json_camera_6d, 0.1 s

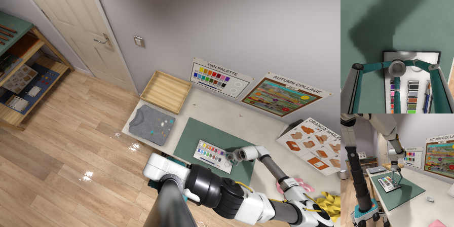R 472 345 1153, 1 36 93, -81 55 -21, 33, tips 0 -22 199, 20 11 199, -20 11 199. Base. Camera 2039, -1 -36 -93
{"arm": {"position": [0.472, 0.345, 1.153], "rotation": [0.584, 0.755, -0.299, -0.812, 0.546, -0.208], "gripper": 0.033, "thumb": [0.000, -0.022, 0.199], "index": [0.020, 0.011, 0.199], "middle": [-0.020, 0.011, 0.199]}, "base": [0.000, 0.000, 0.000]}

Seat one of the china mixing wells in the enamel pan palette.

{"arm": {"position": [0.472, 0.344, 1.151], "rotation": [0.584, 0.755, -0.299, -0.812, 0.546, -0.208], "gripper": 0.018, "thumb": [0.000, -0.019, 0.198], "index": [0.014, 0.008, 0.197], "middle": [-0.015, 0.009, 0.197]}, "base": [0.000, 0.000, 0.000]}
